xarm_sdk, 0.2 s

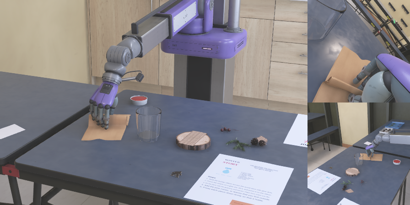R 852 -7 14, -1 -10 -99, 100 9 -2, 13, tips 15 25 122, 21 59 122, 3 48 123, -12 48 119, -28 50 106. Camera 2225 752 651, -86 -37 -34, -40 92 0
arm.set_servo_cartesian([851.6, -7.2, 14.4, -178.7, 5.9, 95.4])
arm.set_gripper_position(120)
arm.move_thumb(15.3, 25.2, 121.7)
arm.move_index(20.7, 58.5, 121.8)
arm.move_middle(3.5, 48.2, 123.2)
arm.move_ring(-12.2, 48.1, 119.3)
arm.move_little(-28.0, 50.4, 106.1)

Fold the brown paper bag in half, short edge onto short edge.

arm.set_servo_cartesian([846.4, -8.1, 23.1, -178.1, 6.1, 95.5])
arm.set_gripper_position(114)
arm.move_thumb(15.3, 25.3, 121.8)
arm.move_index(20.7, 59.5, 121.8)
arm.move_middle(3.6, 47.6, 123.1)
arm.move_ring(-12.9, 48.7, 119.4)
arm.move_little(-27.9, 50.3, 106.0)
